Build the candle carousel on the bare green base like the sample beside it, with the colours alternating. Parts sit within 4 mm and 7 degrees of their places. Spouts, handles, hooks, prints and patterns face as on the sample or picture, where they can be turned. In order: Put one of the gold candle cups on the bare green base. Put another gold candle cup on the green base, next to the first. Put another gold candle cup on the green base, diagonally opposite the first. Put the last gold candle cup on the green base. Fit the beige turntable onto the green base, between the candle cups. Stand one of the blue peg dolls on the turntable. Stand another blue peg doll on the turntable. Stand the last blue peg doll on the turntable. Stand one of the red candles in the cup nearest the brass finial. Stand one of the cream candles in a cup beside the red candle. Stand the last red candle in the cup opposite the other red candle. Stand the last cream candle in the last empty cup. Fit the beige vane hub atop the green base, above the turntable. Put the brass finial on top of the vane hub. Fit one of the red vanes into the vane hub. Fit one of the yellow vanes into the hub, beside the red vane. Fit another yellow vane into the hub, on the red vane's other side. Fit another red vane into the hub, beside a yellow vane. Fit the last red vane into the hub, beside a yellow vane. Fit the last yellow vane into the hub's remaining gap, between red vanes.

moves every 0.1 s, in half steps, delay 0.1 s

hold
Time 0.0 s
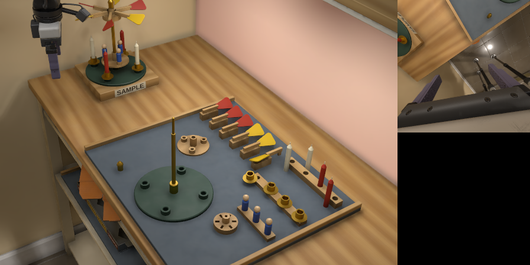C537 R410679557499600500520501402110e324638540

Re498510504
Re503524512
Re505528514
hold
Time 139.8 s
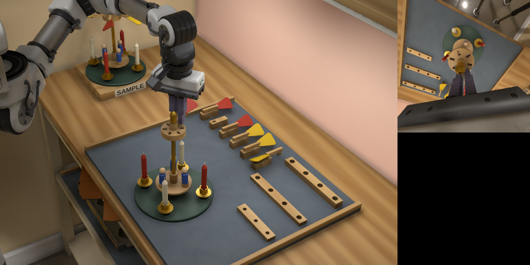C537 R490688512500600500406500535007e428639577

R502512500502508500500e500500500
R504508500500514500500
R504508500500516500500
R504508500500514500500
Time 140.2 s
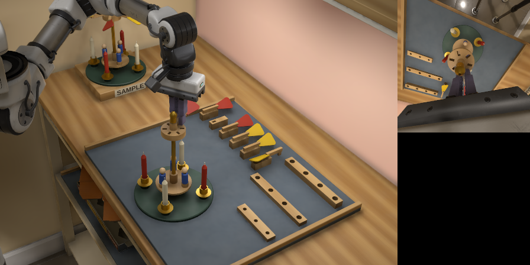C537 R490689512500600500409500542007e429639577

R502508500500508500500
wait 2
R502504502
R502502500502500500510
R502500500502500500507
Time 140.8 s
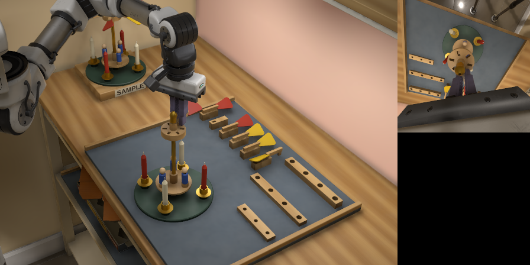C537 R490689511500600500411500546007e430640577

hold
hold
R500498500
R498484500
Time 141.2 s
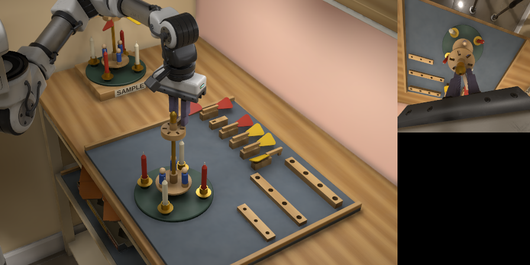C537 R491689511500600501411500546014e430640576

R502470502500502500500
R522474504500506500500e511490491
R545488506498510500500e525498488
R565516510500516500500e539514486
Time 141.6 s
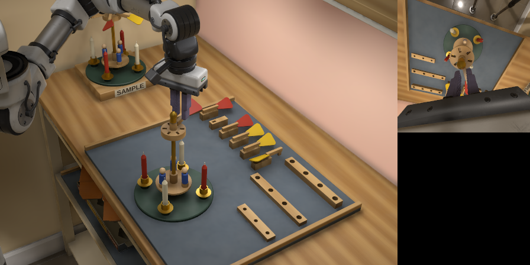C537 R492684512500600501412500548014e431638575

R577542513500520500503e549530488
R580556517500520500500e549538488
R578558521500520498504e545540488
R575560531500520498500e539540488
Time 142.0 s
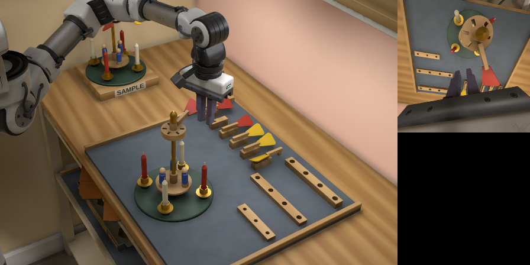C537 R508691515499600500419500559014e441644572

R570560540500520498505e530540493
R563560551500520498500e522538496
R556560559500522498500
R548558568502522498500
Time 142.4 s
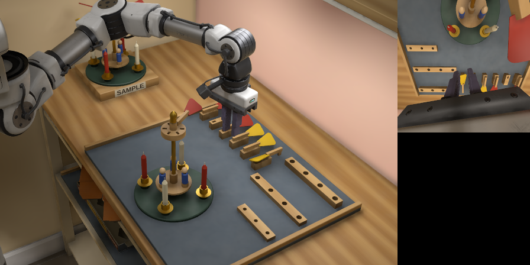C537 R523704523500600500429500571019e448652571

R543556572502520498500
R539556571500518500500e504530502
R534554565500516500503
R522546542502512498500
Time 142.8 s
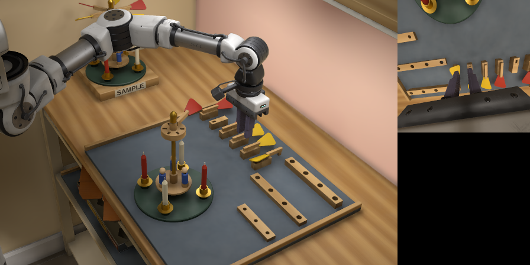C537 R533716538499600500441500581019e450661571

R510538519
R503524506
R502512502500500500500
hold
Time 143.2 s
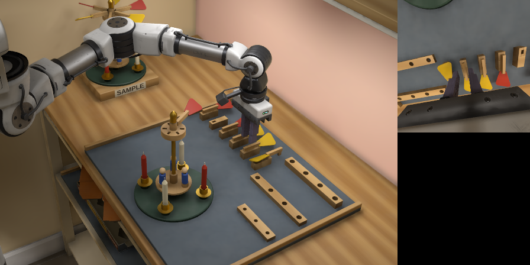C537 R536725544500600500446500584022e450665571

hold
R498500500
hold
hold
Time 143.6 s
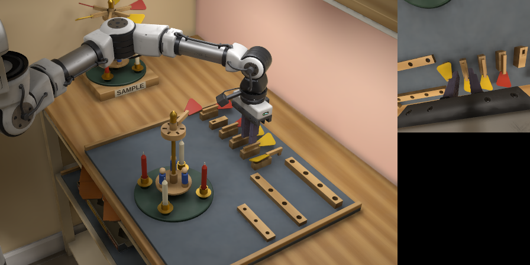C537 R536725544500600500446500584022e450666571

hold
R500512500
R500524500500502500500
R498530502
R498530502e498512502
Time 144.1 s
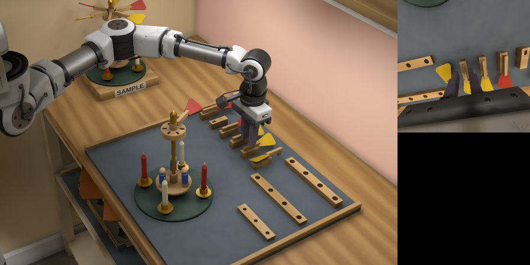C537 R536728544500600500446500584022e450667571

R500526502e500506500
R500520500
hold
hold
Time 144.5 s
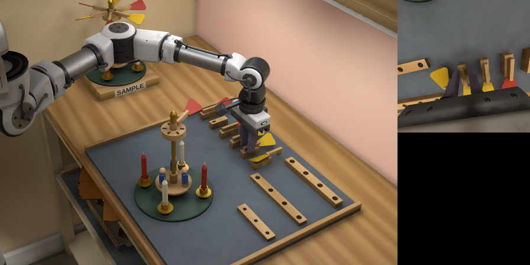C537 R535733544500600500447500585022e450669571

R500500500500500500478
hold
hold
hold
hold
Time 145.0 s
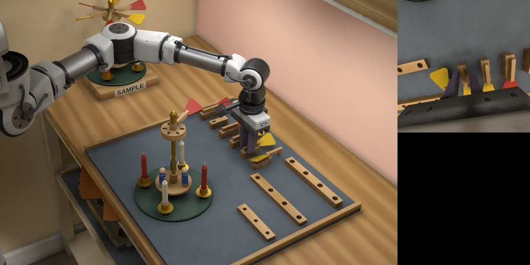C537 R535734544500600500447500585019e450670571

hold
hold
hold
R498484500
R498464500
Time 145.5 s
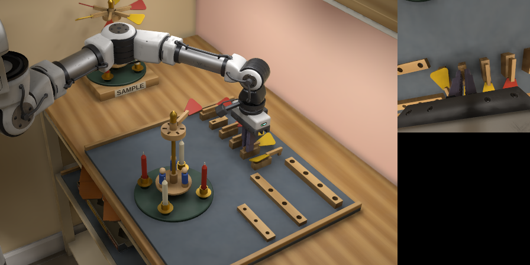C537 R535733544500600500447500585007e450670571

R496442498500502500500
R491426491500504500500e494458501
R478418480500508500500
R465416467500514502500
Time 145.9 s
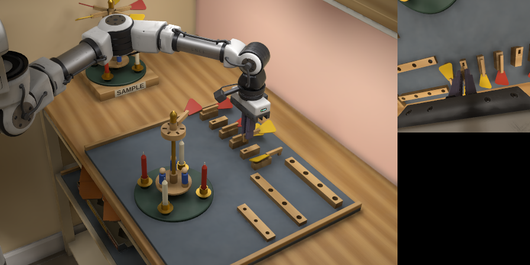C537 R534720543500600500448500586007e449664572

R452424456498518502500
R443434449498522502500e473464510
R439442445500524500500e475464508
R436444441500524502500e478468506
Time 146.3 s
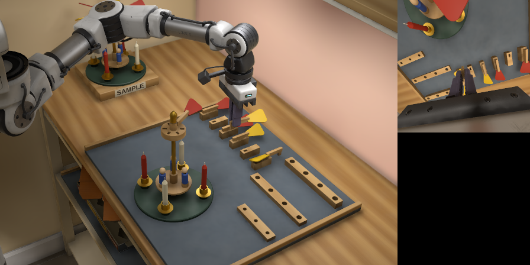C537 R523704533500600500461500592007e444655573

R434444442498522502500e482472504
R435444444498522502500e484472501
R434446442498524502500e486472499
R436444441498524502500e490472497
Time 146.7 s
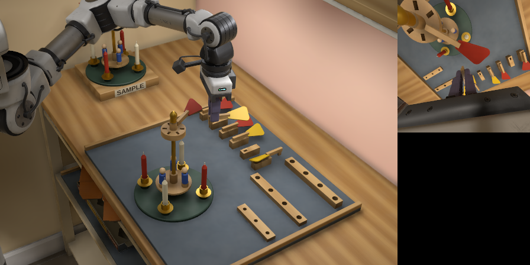C537 R509692521499600500478500598007e440649575

R439446443500524502500e493474495
R443452447500522502500e497476492
R458478462498516502500e500490496
R476504478498510502500
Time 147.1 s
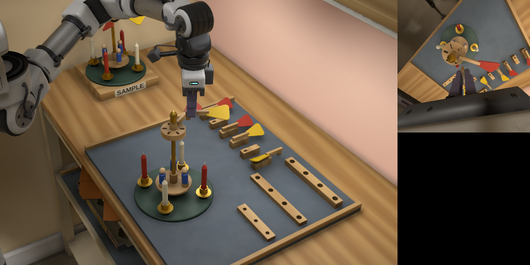C537 R496681509499600500495500600007e438643573

R491514491
R498510498
R500504500
hold
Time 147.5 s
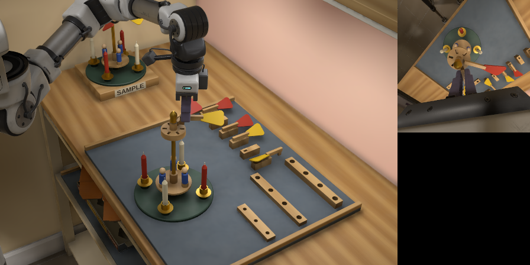C537 R494683507498600500497500600007e438644574

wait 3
R500502498
R500504496500498498500
R499506494
R501508494
R502508496
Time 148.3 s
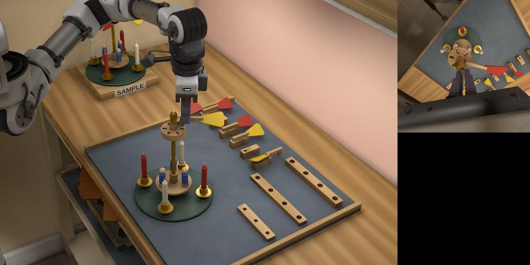C537 R494684506499600500497500600007e438644574

R500508498
R500510500
R500510500
R500510500
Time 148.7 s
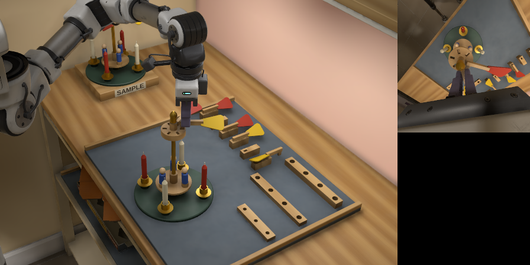C537 R494685506499600500497500600007e439645574

hold
hold
hold
R502506500
R502508500
